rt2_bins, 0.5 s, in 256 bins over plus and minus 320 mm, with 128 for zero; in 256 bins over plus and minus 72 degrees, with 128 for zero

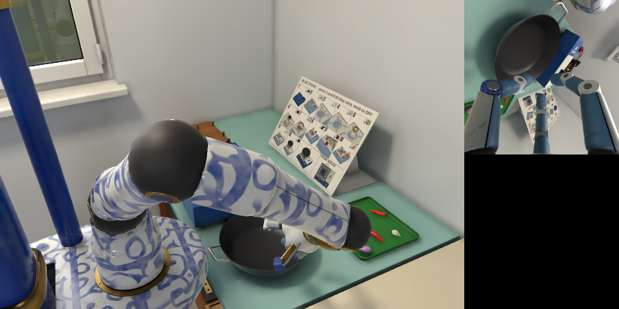R 386 -74 171, -2 78 -63, 0 63 78, 33, tips 0 -24 146, 21 12 146, -21 12 147. Base. Camera 55 -632 738, 32 81 -50, 92 -39 -5

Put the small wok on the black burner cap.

0 128 128 128 128 128 128 197 128 128 128 128 128 128 128 128 128 128 118 128
